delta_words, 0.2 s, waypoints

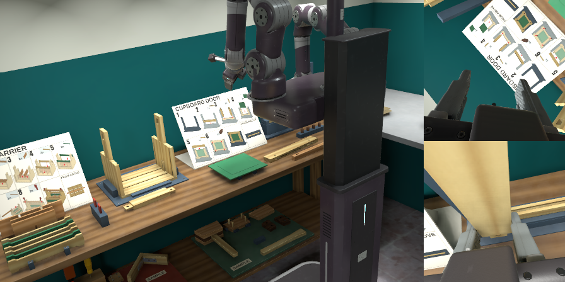R 283 639 2007, -38 65 66, 86 -1 51, 44. L 49 419 1634, -2 61 79, -59 63 -50, 66. Base. Camera 832, -4 38 92, 100 9 0

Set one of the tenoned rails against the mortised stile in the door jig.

R left 12 down 9 away 13 tipaway 6 ccw 1 tipleft 4 close 10 L right 0 tipaway 0 B500500500
